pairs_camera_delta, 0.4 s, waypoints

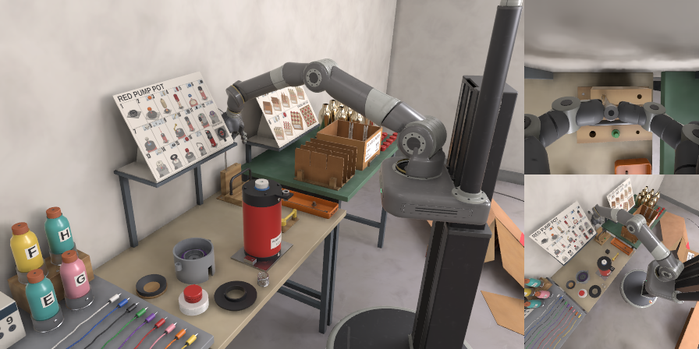R -164 -124 1903, -25 71 65, 58 -43 69, 11, tips 0 -19 157, 30 105 172, 0 15 159, -30 105 172. Base. Camera 930, -1 -91 -42

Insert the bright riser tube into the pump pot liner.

position x=+0 y=-35 z=-17 grip=-11 thumb thumb_x=+0 thumb_y=+5 thumb_z=-2 index index_x=+0 index_y=-5 index_z=+3 middle middle_x=+0 middle_y=-9 middle_z=-4 ring ring_x=+0 ring_y=-6 ring_z=+3 | base forward=+0 left=+0 turn_left=+0.0
